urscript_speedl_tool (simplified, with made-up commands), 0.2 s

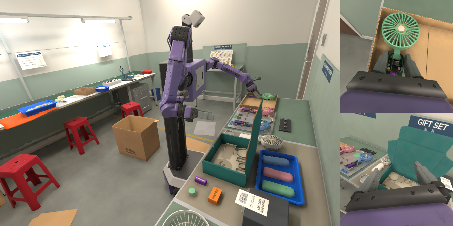R 157 355 706, 96 21 -18, -9 -34 -94, 94. L 743 549 1384, 52 78 -35, -56 0 -83, 45. Base. Camera 574, -4 41 91, 99 11 0

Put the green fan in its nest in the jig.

right: speedl(in_tool([0.000, 0.000, 0.000, 0.00, 0.00, 0.00]), a=5)
right: rq_move(0)
left: speedl(in_tool([-0.001, 0.000, 0.001, 0.01, 0.00, 0.01]), a=5)
left: rq_move(241)
set_base([0.000, 0.000, 0.00])
